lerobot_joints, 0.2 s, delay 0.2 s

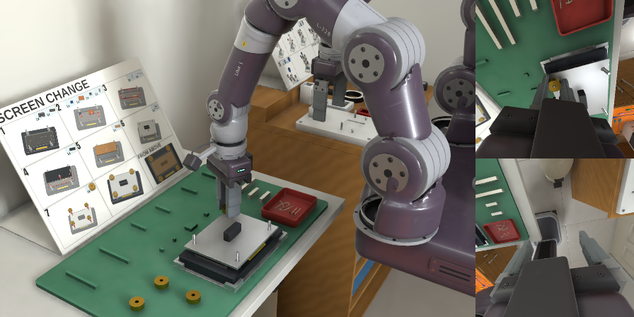R joints 0 -6 30 115 0 41 0, 345 -187 176, 0 0 -100, 0 -100 0, 94. L joints -7 21 28 106 0 25 -110, 405 145 64, 0 0 -100, -89 46 0, 25. Torso joints 688. Base. Camera -127 947 682, 47 -75 -47, -84 -54 1
{"right_j1.pos": -0.3, "right_j2.pos": -5.9, "right_j3.pos": 29.9, "right_j4.pos": 114.7, "right_j5.pos": -0.1, "right_j6.pos": 41.4, "right_j7.pos": 0.4, "right_grip.pos": 100, "left_j1.pos": -7.2, "left_j2.pos": 20.9, "left_j3.pos": 28.2, "left_j4.pos": 105.7, "left_j5.pos": 0.2, "left_j6.pos": 25.1, "left_j7.pos": -110.2, "left_grip.pos": 26, "t1.pos": 688.5, "forward.pos": 0.0, "left.pos": 0.0, "turn_left.pos": 0.0}

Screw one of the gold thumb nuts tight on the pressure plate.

{"right_j1.pos": -0.4, "right_j2.pos": -5.9, "right_j3.pos": 29.9, "right_j4.pos": 114.6, "right_j5.pos": -0.1, "right_j6.pos": 41.4, "right_j7.pos": 0.4, "right_grip.pos": 100, "left_j1.pos": -7.2, "left_j2.pos": 20.8, "left_j3.pos": 28.6, "left_j4.pos": 105.6, "left_j5.pos": -0.3, "left_j6.pos": 24.7, "left_j7.pos": -161.0, "left_grip.pos": 42, "t1.pos": 688.5, "forward.pos": 0.0, "left.pos": 0.0, "turn_left.pos": 0.0}
